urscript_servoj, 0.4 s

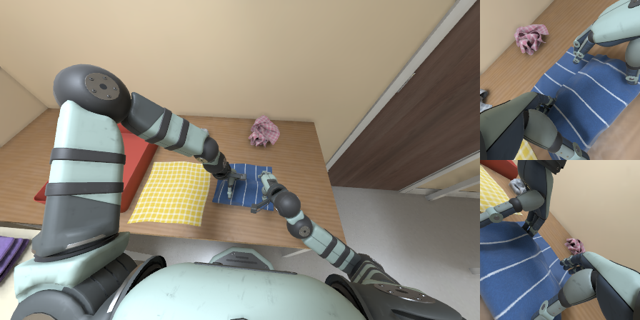R joints 14 30 127 135 -24 83 -150, 405 -58 53, 14 13 -98, 97 17 17, 81, tips 12 -11 103, 17 89 104, 3 89 105, -11 90 102. L joints 123 11 36 119 27 3 5, 395 59 49, -44 -13 -89, -90 11 43, 81, tips 13 10 103, 18 -89 104, 3 -90 105, -10 -90 102. Torso joints 718. Base. Head 5 55. Camera 126 6 640, 57 5 -82, 9 -100 0
servoj([0.2445, 0.5256, 2.2153, 2.3609, -0.4171, 1.4419, -2.6203]) # right
rq_move(0) # right
set_thumb([0.012, -0.011, 0.103]) # right
set_index([0.017, 0.089, 0.104]) # right
set_middle([0.003, 0.089, 0.105]) # right
set_ring([-0.011, 0.090, 0.102]) # right
servoj([2.1412, 0.1973, 0.6306, 2.0748, 0.4799, 0.0445, 0.0874]) # left
rq_move(0) # left
set_thumb([0.013, 0.010, 0.103]) # left
set_index([0.018, -0.089, 0.104]) # left
set_middle([0.003, -0.090, 0.105]) # left
set_ring([-0.010, -0.090, 0.102]) # left
set_torso([0.718])
set_base([0.000, 0.000, 0.0000])
set_head([0.0877, 0.9606])

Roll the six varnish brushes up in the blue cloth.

servoj([0.1526, 0.4232, 2.3239, 2.3505, -0.4301, 1.4982, -2.7644]) # right
set_thumb([0.012, -0.010, 0.103]) # right
set_middle([0.004, 0.090, 0.105]) # right
servoj([2.1450, 0.1558, 0.6264, 2.1977, 0.5045, 0.3280, 0.1576]) # left
rq_move(1) # left
set_thumb([0.013, 0.010, 0.104]) # left
set_base([0.000, 0.000, 0.0001])
